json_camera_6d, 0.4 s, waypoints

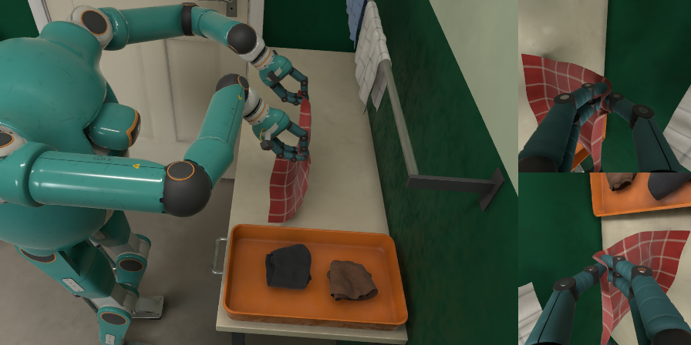R 102 -48 1065, 68 54 50, -73 44 51, 0, tips 0 -5 146, 12 1 146, -12 1 147. L 119 -206 1208, 69 53 50, 72 -45 -52, 0, tips 0 4 146, 12 -4 146, -12 -2 147. Base. Camera 1760, 4 -69 -72
{"right": {"position": [0.102, -0.048, 1.065], "rotation": [-0.053, 0.716, -0.696, -0.735, 0.444, 0.513], "gripper": 0.000, "thumb": [0.000, -0.005, 0.146], "index": [0.012, 0.001, 0.146], "middle": [-0.012, 0.001, 0.147]}, "left": {"position": [0.119, -0.206, 1.208], "rotation": [0.052, -0.722, 0.690, 0.723, -0.449, -0.525], "gripper": 0.000, "thumb": [0.000, 0.004, 0.146], "index": [0.012, -0.004, 0.146], "middle": [-0.012, -0.002, 0.147]}, "base": [0.000, 0.000, 0.000]}

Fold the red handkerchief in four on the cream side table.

{"right": {"position": [0.138, -0.019, 1.093], "rotation": [-0.051, 0.717, -0.695, -0.732, 0.446, 0.515], "gripper": 0.000, "thumb": [0.000, 0.019, 0.132], "index": [0.012, -0.015, 0.137], "middle": [-0.012, -0.017, 0.137]}, "left": {"position": [0.156, -0.177, 1.235], "rotation": [0.052, -0.722, 0.690, 0.721, -0.451, -0.527], "gripper": 0.000, "thumb": [0.000, -0.020, 0.132], "index": [0.012, 0.012, 0.138], "middle": [-0.012, 0.017, 0.137]}, "base": [0.000, 0.000, 0.000]}
